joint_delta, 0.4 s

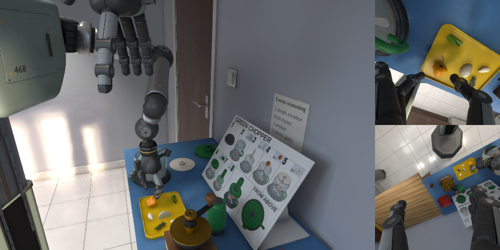R joints 154 34 -128 116 -72 47 72, 441 -202 1379, 0 0 -100, 0 100 0, 126, tips 0 -75 145, 23 74 147, 0 74 147, -23 74 147. L joints 76 27 -114 110 -65 -22 -53, 383 110 925, 0 -1 -100, 72 -69 1, 51, tips 0 35 145, 23 -99 133, 0 -34 147, -23 -102 129. Torso joints 927. Base. Camera 584 -583 1436, -9 93 -35, 100 10 -1

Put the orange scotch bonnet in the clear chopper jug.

L474487493454525493479501t500500500i500496496m500499500r500500500 B500500500
